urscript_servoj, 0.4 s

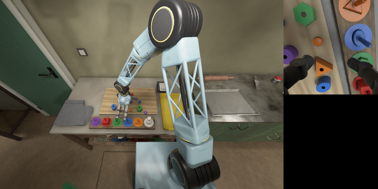R joints -17 35 24 121 -27 30 -102, 501 327 149, 0 0 -100, -96 29 0, 64, tips 0 -45 176, 30 123 159, 0 43 178, -30 125 157. Torso joints 629. Base. Camera 16 203 924, 62 0 -78, 0 -100 0
servoj([-0.2945, 0.6045, 0.4119, 2.1103, -0.4738, 0.5187, -1.7871])
rq_move(148)
set_thumb([0.000, -0.045, 0.176])
set_index([0.030, 0.123, 0.159])
set_middle([0.000, 0.043, 0.178])
set_ring([-0.030, 0.125, 0.157])
set_torso([0.629])
set_base([0.000, 0.000, 0.0000])

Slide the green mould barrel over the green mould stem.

servoj([-0.1353, 0.6236, 0.4229, 2.1332, -0.5430, 0.4976, -1.9846])
rq_move(146)
set_thumb([0.000, -0.046, 0.176])
set_index([0.030, 0.125, 0.156])
set_base([0.000, 0.000, 0.0002])
